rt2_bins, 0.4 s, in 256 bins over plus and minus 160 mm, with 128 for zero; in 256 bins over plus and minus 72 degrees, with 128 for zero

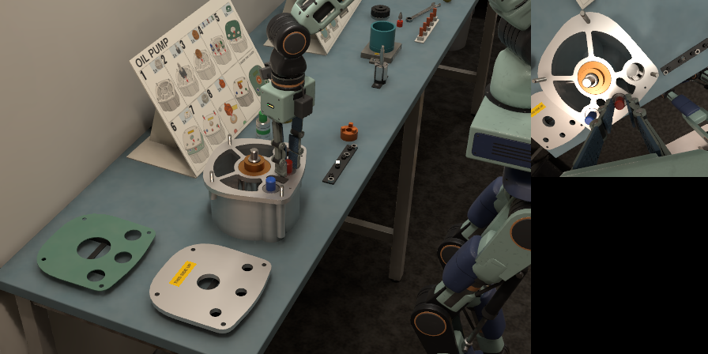R 418 360 143, 0 0 -100, -33 -94 0, 27. Base. Camera -124 1621 1101, 34 -73 -59, -91 -42 -1

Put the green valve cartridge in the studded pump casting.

0 128 128 140 128 128 128 205 128 128 128
